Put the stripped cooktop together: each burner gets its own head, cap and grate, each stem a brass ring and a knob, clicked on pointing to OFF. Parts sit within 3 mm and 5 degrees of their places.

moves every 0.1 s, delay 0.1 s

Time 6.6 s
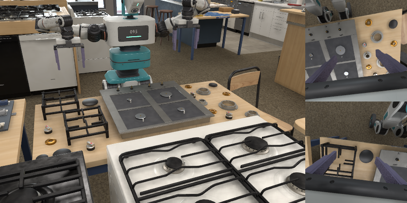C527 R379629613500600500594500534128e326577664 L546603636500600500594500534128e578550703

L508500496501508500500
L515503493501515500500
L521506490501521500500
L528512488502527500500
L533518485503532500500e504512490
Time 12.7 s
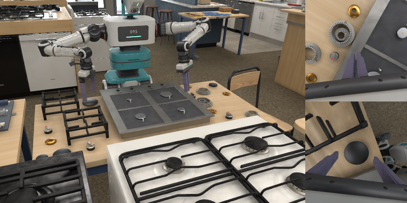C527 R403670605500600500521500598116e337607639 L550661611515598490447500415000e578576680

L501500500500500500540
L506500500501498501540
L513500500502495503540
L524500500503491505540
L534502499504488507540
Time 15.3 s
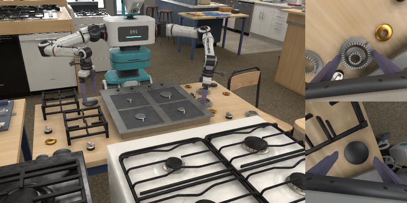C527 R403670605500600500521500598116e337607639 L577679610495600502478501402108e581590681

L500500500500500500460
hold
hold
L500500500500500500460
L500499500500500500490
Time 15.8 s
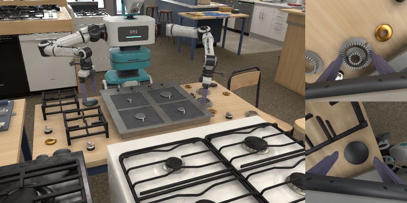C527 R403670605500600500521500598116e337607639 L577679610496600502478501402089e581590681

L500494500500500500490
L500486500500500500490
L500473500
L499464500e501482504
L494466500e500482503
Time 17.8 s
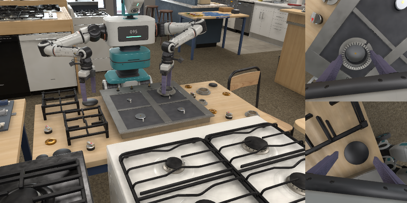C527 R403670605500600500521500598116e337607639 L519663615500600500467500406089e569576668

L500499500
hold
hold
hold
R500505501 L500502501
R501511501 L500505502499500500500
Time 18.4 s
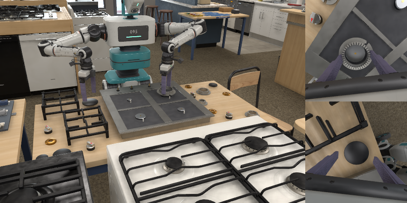C527 R403670605500600500521500598116e337607639 L519663615500600500466500406089e569576668

R501519501 L500507502
R500524501 L500507500
R499521500 L500507500
R500513500 L500507500
R500506500 L500506500
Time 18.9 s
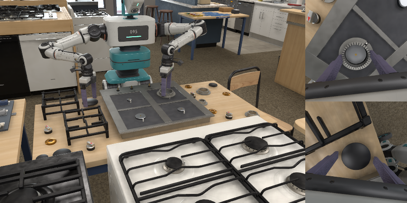C527 R403681605500600500521500598116e337610640 L519667616500600499466499406089e570578668

R500502500 L500504500
L500503500
L500503500
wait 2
L500500500
hold
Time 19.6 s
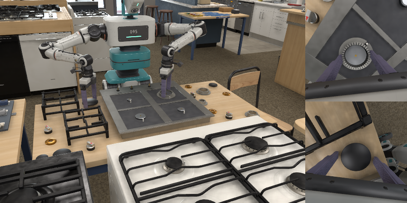C527 R403682605500600500521500598116e337610640 L519669615500600499466499406089e569579667

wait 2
R500500500500500500460 L500500500500500500512
R500500500500500500460
R500500500500500500460
R500500500500500500460
R500500500500500500490
R500500500500500500490
R500498500500500500490 L500498500
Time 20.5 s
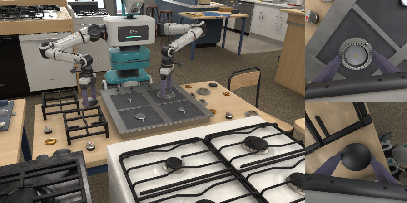C527 R403682605500600500521500598095e337610640 L519669615500600499466499406101e569579667

R500493500 L500493500
R501483500 L500488501
R502471500 L501485502
R507462500 L504486505
R517461501 L509492513
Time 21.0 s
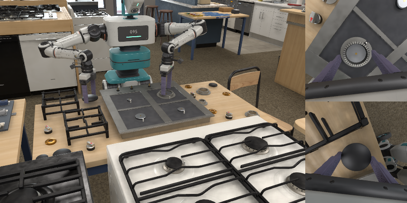C527 R404673605500600500522500598095e337609639 L519663616500600499466499406101e570577668

R529468503 L516498523500500499470
R541480504e536518465 L525500535e524497532
R551490505e543508460 L531500544501501500500e528498544
R557495505e546497459 L535501549e530502553
R559498505e548488462 L537501551501501500500e527506560
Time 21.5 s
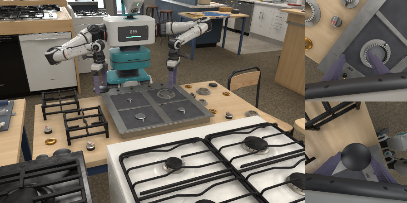C527 R425661607500600500521500598095e352614624 L531662633500600499465499406071e581576683

R560499506e550482466 L537500552501501500500e522510565
R560499506e553484471 L536503552501501500500e518516570
R560498506e555485477 L537509552501501500500e510522573
R560498505e557489483 L535516550501501500500
R560498505 L530522544
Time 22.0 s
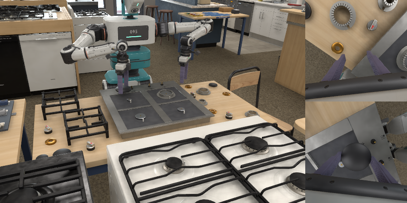C527 R457661610499600500521500598095e381607606 L552665661499600499463499407071e592583721

R560499506 L524524535501501499500
R560499505 L517518523
R560499505 L510510513
R560499505 L504504505
R559499505 L500502502501500500500
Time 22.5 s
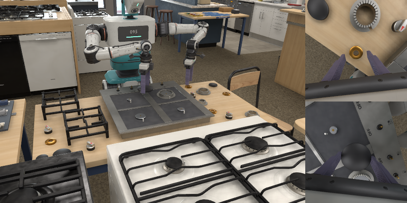C527 R490661613499600500522500598095e414605604 L561674675500600499462499407071e588593744

R557499505 L500500500
R551499505
R540500504
R527502502
R515505500e513499508 L499500500
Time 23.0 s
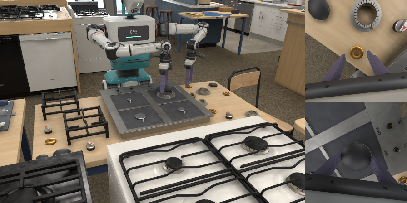C527 R517661615499600500522500598095e441602614 L561674675500600500462500407071e588593744

R506506500e504498502
Re501500500
R500500500
hold
hold
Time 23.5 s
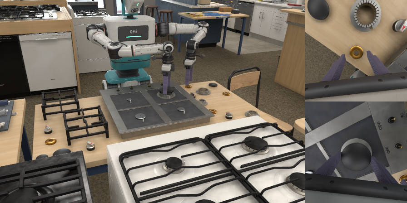C527 R519663615500600500521500598095e444602616 L561674675500600500462500407071e588593744

R500501500 L500503500
R500504500 L499507499
R499505500 L499513499
R499504500 L500517500
R500503501 L500514500
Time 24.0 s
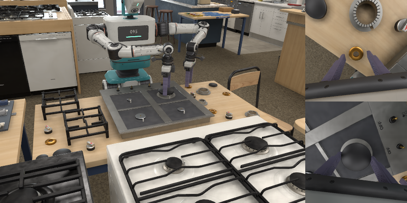C527 R519665615500600500521500598095e444603616 L561678675500600500462500407071e589593743

R500503501 L500509500
R500502500 L500504500
R500501500
hold
hold
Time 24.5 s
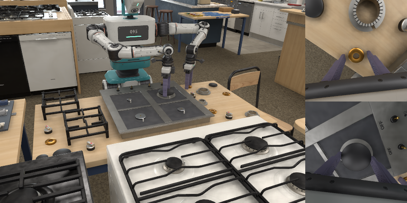C527 R519667615500600500522500598095e444604617 L561682675500600500462500407071e589593741

R500500500500500500512 L500500500500500500460
L500500500500500500460
L500500500500500500460
L500500500500500500460
L500500500500500500460
L500500500500500500490
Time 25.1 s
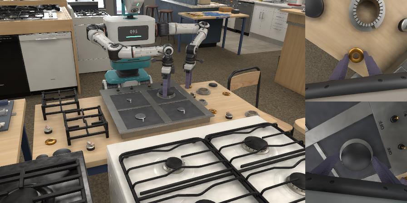C527 R519667615500600500522500598107e444604617 L561682675500600500462500407048e589593741

R500499500 L500500500500500500490
R500494500 L500496500500500500490
R499487500 L499490500
R493477499500499500500 L494481497
R486471497500498500500 L487474493
R473477493500497500500 L476468488
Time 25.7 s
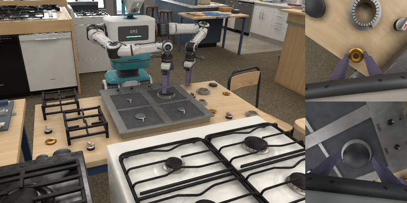C527 R517659615500600500520500598107e443602615 L559676674500600500462500407048e589592742

R460487490500496500460e464498480 L466466484
R448495487501495501460e451500478 L456471479
R441499486501494501460 L450478476
R438501485500494501460e439498484 L447487475
R437500486501493501460e436491488 L448495475
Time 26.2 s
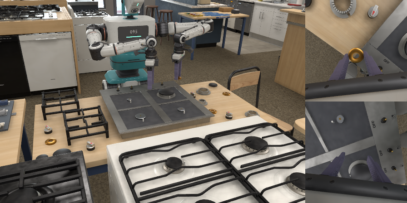C527 R492654609501600499512501599067e421601605 L537661664501600500462500407048e591583718

R437500486501493501463 L452499477
R438501486501494501500 L458500480
R438500485500494500500 L469500485e482492461
R437500485500493501500 L479502490
R438500486501493501500 L489507495
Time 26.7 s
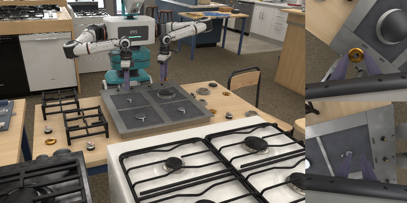C527 R457654601501600499499501600030e386599604 L515660653500600500462500407048e582576686

R439501486501494501500 L497513498
R438501485500494501500 L501512499
R438500485500493501500 L500509500
R438499485500493501500 L500505500
R438500486500494501500
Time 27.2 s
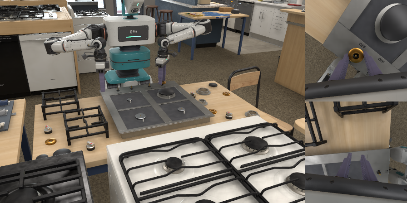C527 R423654593501600500486500599030e356598617 L513666653500600500462500407048e580578682

R438500486500494501500
R438500485500493501500
R438500485500493501500
R438500485500494501500
R438501485500494500500
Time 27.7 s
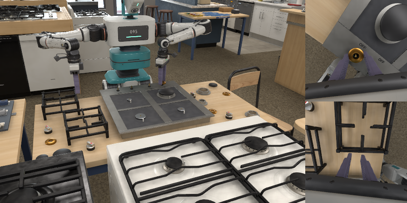C527 R389654585500600500475500597030e337594636 L513666653500600500462500407048e580579681

R439500486500493500500
R446500488499494501500
R456500489499495501500
R469500492
R481500495500498501500
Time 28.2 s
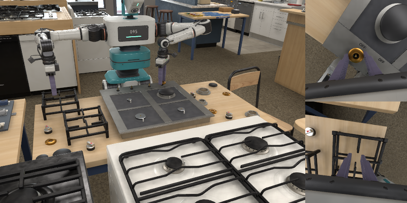C527 R360654579500600500465500594030e330591647 L513666653500600500462500407048e580579681

R491500498
hold
hold
hold
R501504502 L500503501
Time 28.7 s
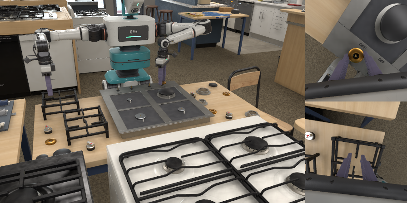C527 R356654578500600500464500593030e330591648 L513666653500600500462500407048e580579681

R501509503500501500500 L500506501
R500517502 L500506501
R500521500 L500505500
R500518500 L500505500
R501512500 L500504500
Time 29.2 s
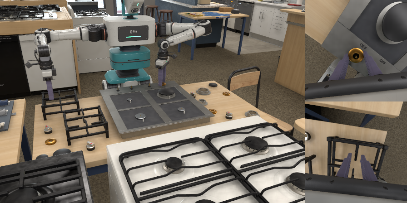C527 R357662579500600500465499593030e330591648 L513668653500600500462500407048e580580681

L500503500
R500501500
R500500500 L500501500
hold
hold
R500500500500500500470 L500501500500500500514
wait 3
